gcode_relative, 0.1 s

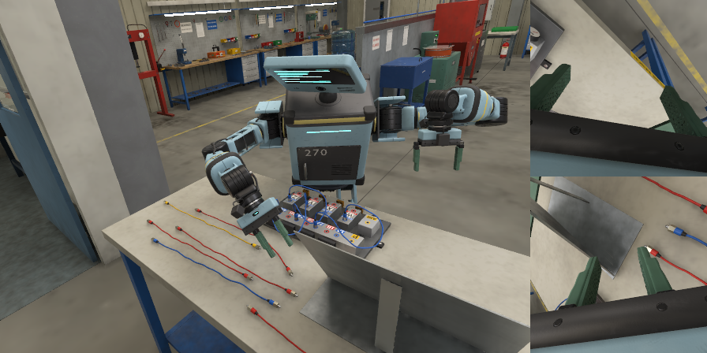R 719 -144 154, 43 55 -72, 22 -84 -50, 46. L 372 336 207, 19 0 -98, 0 100 0, 110. Base. Camera 1346 -41 686, -88 -17 -45, -14 99 -10

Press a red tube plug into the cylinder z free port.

T1 G91 G1 X0.9 Y-0.2 Z-7.1 A-1.0 B-2.9 C2.7 S45.6
